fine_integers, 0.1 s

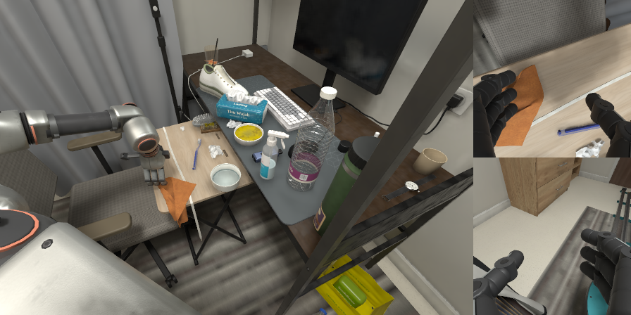R -76 -389 672, -90 16 -41, 11 98 14, 70, tips 0 -45 145, 23 43 146, 0 43 146, -23 43 146. L 470 545 709, 23 24 -94, 81 49 32, 85, tips 0 51 145, 23 -51 147, 0 -51 147, -23 -52 147. Base. Head 28 45. Camera 122 38 1312, 63 33 -71, 47 -88 0
-7605,-38948,67168,-228,-20016,-2171,6952,0,-4460,14484,2303,4262,14649,0,4262,14649,-2303,4262,14649,47006,54462,70867,14622,26372,4983,8507,0,5145,14545,2303,-5131,14711,0,-5132,14717,-2303,-5184,14737,0,0,0,4889,7837

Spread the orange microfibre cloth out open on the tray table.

-7626,-38954,67151,-227,-20021,-2173,6967,0,-4436,14481,2303,4300,14650,0,4300,14650,-2303,4300,14650,47125,53821,70767,17720,24591,5035,9931,0,5963,14437,2303,-5810,14615,0,-5776,14616,-2303,-5819,14637,6,4,-4,4870,7841
